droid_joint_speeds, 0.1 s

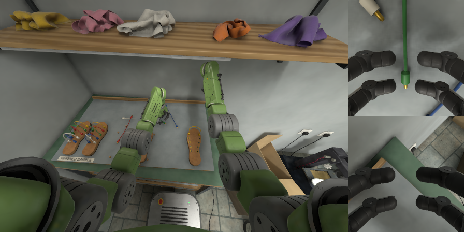R joints -5 48 22 39 123 114 -80, 750 -219 179, 29 -30 -91, -72 -70 0, 21, tips 19 -18 131, 18 19 131, -18 19 130, -18 -19 130. L joints -8 21 50 23 142 115 -70, 616 127 30, 0 0 -100, 78 -63 0, 22, tips 19 19 131, 18 -19 131, -18 -19 131, -18 19 131. Torso joints 709. Base. Camera 111 5 729, 62 4 -79, 6 -100 0

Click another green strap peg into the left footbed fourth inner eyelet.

[0.00, -0.01, 0.01, 0.01, -0.01, 0.01, -0.01, 0.83, 0.000, 0.000, 0.000, 0.000, 0.000, 0.000, 0.000, 0.000, 0.000, 0.000, 0.000, 0.000, 0.01, -0.05, -0.06, 0.04, 0.05, -0.10, 0.04, 0.83, 0.000, 0.000, 0.000, 0.000, 0.000, 0.000, 0.000, 0.000, 0.000, 0.000, 0.000, 0.000, 0.000, 0.000, 0.000, 0.00]
